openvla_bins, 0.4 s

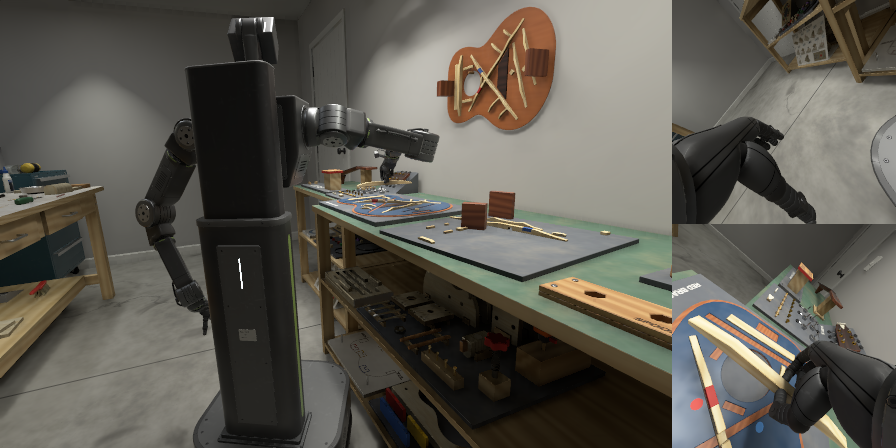R 215 -176 1480, 4 98 21, -17 -20 96, 4, tips 15 27 90, 15 49 91, 5 38 54, -8 35 48, -18 35 44. L -462 365 1225, 1 96 28, 6 28 -96, 81, tips 13 10 103, 18 -89 104, 3 -90 105, -11 -90 102, -24 -88 86. Base. Camera 1035, -5 -98 -22

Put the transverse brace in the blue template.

94 144 186 126 100 123 2 128 128 128 128 128 128 128 128 128 128 128 128 128 128 128 128 128 128 128 128 128 255 128 128 128 128 128 128 128 128 128 128 128 128 128 128 128 128 128 128
